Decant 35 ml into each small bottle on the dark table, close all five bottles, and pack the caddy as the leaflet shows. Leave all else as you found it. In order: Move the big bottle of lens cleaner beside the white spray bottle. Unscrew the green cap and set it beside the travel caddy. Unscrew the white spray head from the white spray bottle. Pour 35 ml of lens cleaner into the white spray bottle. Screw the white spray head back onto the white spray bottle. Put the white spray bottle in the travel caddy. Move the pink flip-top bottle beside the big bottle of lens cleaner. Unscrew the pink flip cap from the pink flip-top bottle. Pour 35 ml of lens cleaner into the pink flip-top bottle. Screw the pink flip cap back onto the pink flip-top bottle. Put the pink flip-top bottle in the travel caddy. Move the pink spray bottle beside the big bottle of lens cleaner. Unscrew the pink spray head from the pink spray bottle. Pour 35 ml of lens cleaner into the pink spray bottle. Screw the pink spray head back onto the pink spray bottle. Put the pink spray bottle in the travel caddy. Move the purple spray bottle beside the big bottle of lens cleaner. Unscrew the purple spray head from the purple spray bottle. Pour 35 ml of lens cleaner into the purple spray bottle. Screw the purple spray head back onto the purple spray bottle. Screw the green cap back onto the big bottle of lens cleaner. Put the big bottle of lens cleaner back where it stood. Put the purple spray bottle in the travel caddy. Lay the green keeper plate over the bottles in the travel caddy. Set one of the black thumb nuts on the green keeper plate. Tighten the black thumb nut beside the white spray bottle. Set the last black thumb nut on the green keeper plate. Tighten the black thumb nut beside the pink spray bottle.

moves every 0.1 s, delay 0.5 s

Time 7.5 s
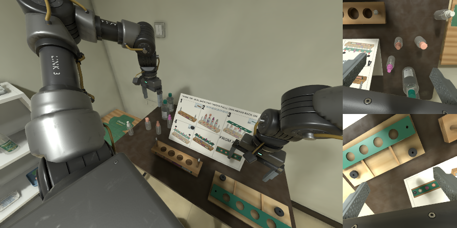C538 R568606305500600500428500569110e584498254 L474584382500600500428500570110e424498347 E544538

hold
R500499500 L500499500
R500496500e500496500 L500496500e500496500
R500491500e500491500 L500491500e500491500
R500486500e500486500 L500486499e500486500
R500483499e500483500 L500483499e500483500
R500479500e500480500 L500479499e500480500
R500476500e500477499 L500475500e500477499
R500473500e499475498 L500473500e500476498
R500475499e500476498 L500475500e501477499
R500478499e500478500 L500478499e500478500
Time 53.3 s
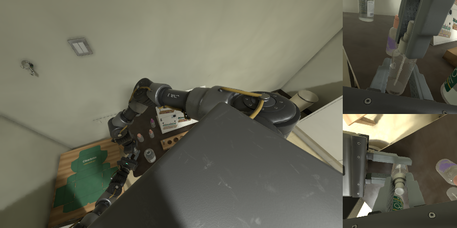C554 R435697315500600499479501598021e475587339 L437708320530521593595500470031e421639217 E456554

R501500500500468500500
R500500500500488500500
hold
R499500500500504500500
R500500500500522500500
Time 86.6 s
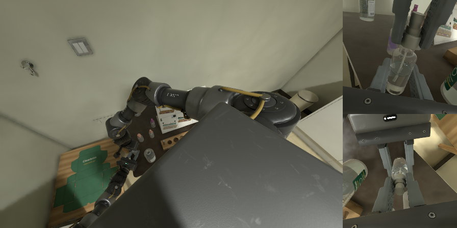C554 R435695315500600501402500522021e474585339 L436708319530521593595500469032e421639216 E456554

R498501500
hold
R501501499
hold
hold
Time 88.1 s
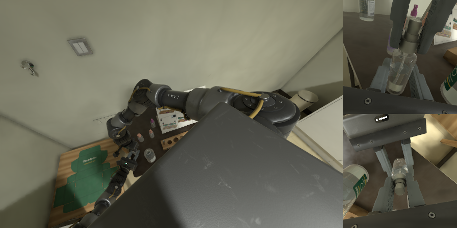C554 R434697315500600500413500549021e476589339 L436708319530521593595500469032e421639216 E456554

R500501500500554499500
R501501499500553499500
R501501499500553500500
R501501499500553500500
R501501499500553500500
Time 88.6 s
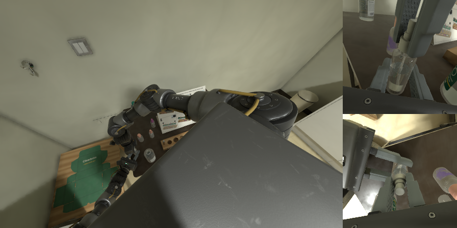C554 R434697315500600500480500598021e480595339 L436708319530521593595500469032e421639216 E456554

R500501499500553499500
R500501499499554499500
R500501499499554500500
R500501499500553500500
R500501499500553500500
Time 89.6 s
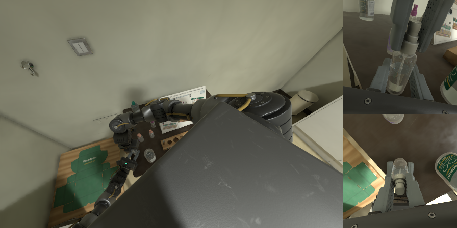C554 R435697315500600500599500485021e489610335 L436708319530522593595500469032e420639216 E456554

R499501499500553500500
R500501499500553501500
R499501499500553501500
R499501500500550501500
R499501500499532500500
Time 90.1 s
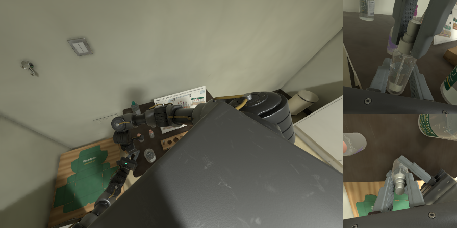C554 R435697315500600500545500411021e492616331 L436708319530521593595500469032e420639216 E456554

R499500500500513500500
hold
hold
R500500500500500501510
R500500500500496501500
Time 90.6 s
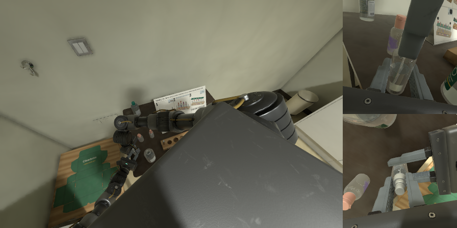C554 R435697315500600500457500410021e494621326 L436708319530522593595500470032e421639216 E456554

R500500500500478500500
R500500500500458500500
R500500500500447500500
R500500500500446500500
R500500500500445500500
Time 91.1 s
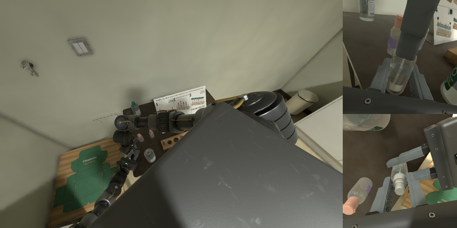C554 R435697315500600500453500412031e494622325 L436708319530522593595500469032e421639216 E456554

R500500500500445500500
R500499500500445500500
R500499500500446500500
R500500500500446500500
R500500500500446500500
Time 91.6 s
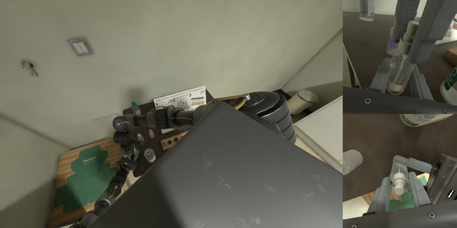C554 R435698315499600500529500404031e493618329 L436708319530522593595500469032e421639216 E456554

R500500500500445499500
R500499500500445500500
R500499499499445500500
R500500500499445500500
R500500501500445500500
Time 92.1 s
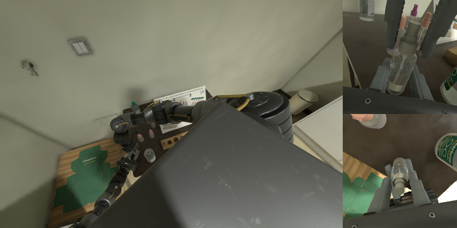C554 R435698315500600500596500471031e490612333 L436708319530522593595500469032e421639216 E456554

R500500500500450500500
R500500500500467500500
R500499500e496493502
hold
R500499500500500500481
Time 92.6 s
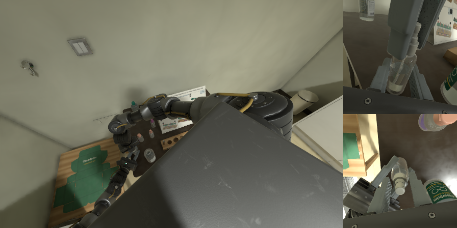C554 R435698315500600499577500564031e486606337 L436708319530522593595500469032e421639216 E456554

hold
R500500500
hold
hold
hold
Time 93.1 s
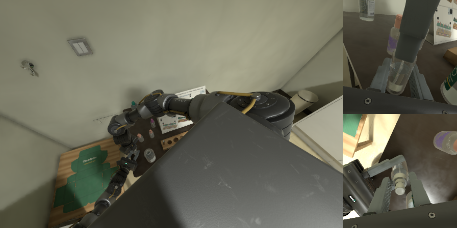C554 R435697315500600500547500588031e484601338 L436709319530522593595500469032e421639216 E456554

R500500500500504500500
R500500500500522500500
R500500500500542500500
R500500500500552500500
R500501500500555500500
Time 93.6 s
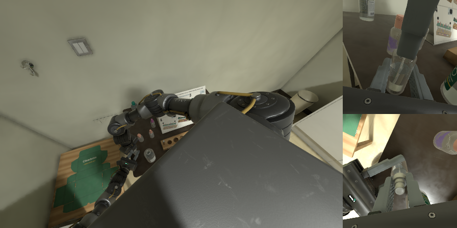C554 R435697315501600500547500588021e484601338 L436709319530522593595500469032e421639216 E456554

R500500500501555500500
R500500500501555500500
R500500500500555500500
R500501500500555500500
R500500500500554500500
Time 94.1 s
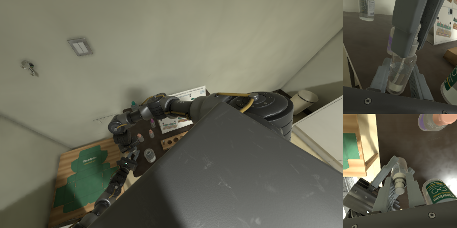C554 R435698315500600499592500538021e487606336 L436709319530522593595500469032e421639216 E456554

R500500500500555500500
R500500500500555500500
R500500499500555500500
R500500499500554499500
R500500499500554499500
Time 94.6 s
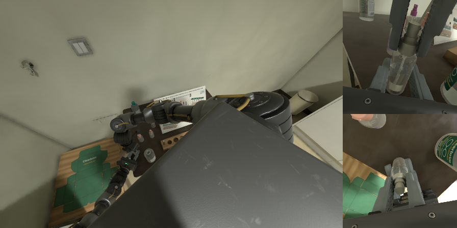C554 R435698315500600499583500444021e491613333 L436708319530522593595500469032e421639216 E456554

R500500500500555500500
R500500500500552500500
R501500500500534500500
R500500500500515500500
hold
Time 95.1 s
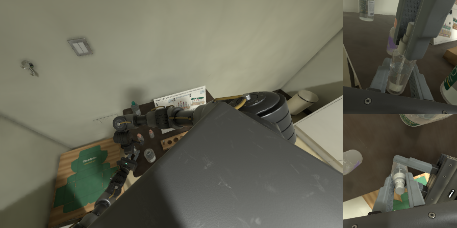C554 R434698315500600500500500400021e493619328 L436708319530521593595500469032e421639216 E456554

R500500500
L499500501500497500522
hold
hold
L501500500
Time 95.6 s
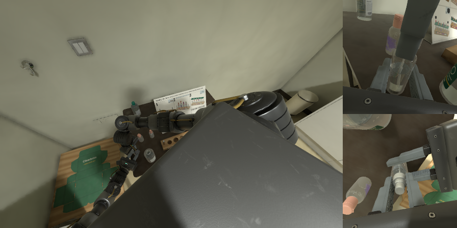C554 R434698315499600500455500411021e495622325 L436709319532522592594500467031e420639217 E456554

R499498499e498496504 L500500499500499500505
R498488499e491482518 L498498493
R499477501e486468531 L496497486
R505468504e487457540 L494495479
R513466507e494455541 L493494477
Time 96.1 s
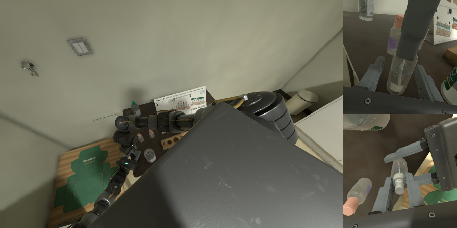C554 R435698315499600500452500412021e495622325 L436709319530522593595500469053e420639217 E456554

R527471514e508461542 L494495479
R538480520e521468542 L497496484
R546487525e530470542 L499497492
R548488526e532468540
R549488527e534464538 L500500500
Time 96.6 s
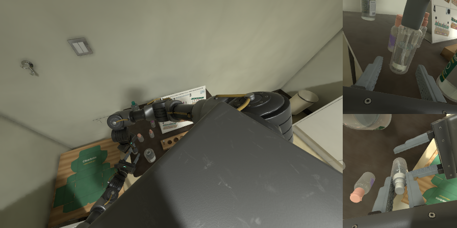C554 R435688316499600501453500412021e491611335 L434707313530522593595500470058e417639209 E456554

R548488526e535465533
R548488525e540471528
R548488525
R548488526
R549489525
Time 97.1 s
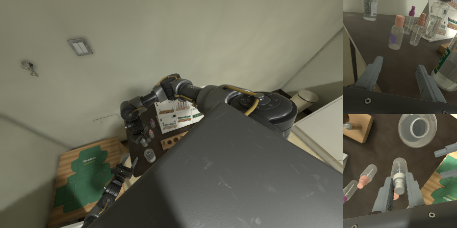C554 R458678328499600501453500412021e504589360 L433705307530522593595500469058e412639201 E456554

R549490523
R549491519
R551493515
R553495512e556487500
R554497508
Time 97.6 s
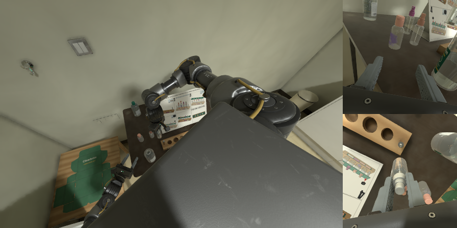C554 R483673341499600500453500412021e529579372 L433706308530522593595500469058e413639201 E456554

R553498505
R552500501
R549501499
R539501498
R528501499
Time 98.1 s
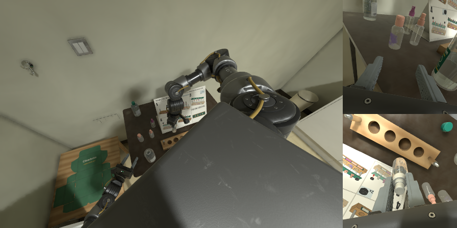C554 R506669348499600501453500412021e553574373 L433706308530522593595500469058e413639201 E456554

R514501499
hold
hold
hold
hold
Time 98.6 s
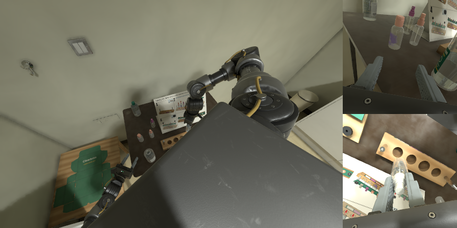C554 R531670349499600501453500412021e581569367 L432705308530522593595500469058e412639202 E456554

R498511500
R497525500
R498537499
R499541500500500500500
R500535500
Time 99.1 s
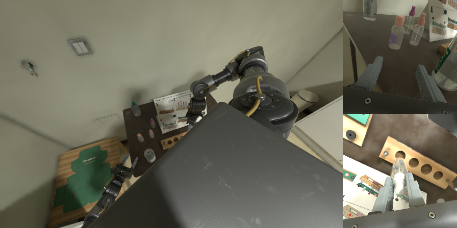C554 R533670348499600500453500412021e583569366 L433706308530522593595500469058e413639201 E456554

R500525500
R500515500
R500510500
R500506500
hold
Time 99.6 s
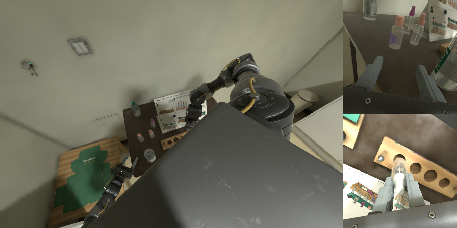C554 R532687348500600500453500412021e578578366 L433706307530522593595500469058e413639201 E456554

hold
hold
R500506499
R500512499500500500517
R500511500
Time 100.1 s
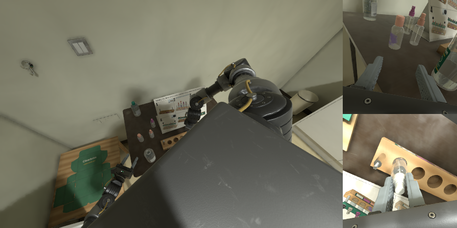C554 R532692348500600500453500412021e577581365 L433706308530522593595500469058e413639201 E456554

hold
hold
R500497500
R500488500
R499477500500500500515
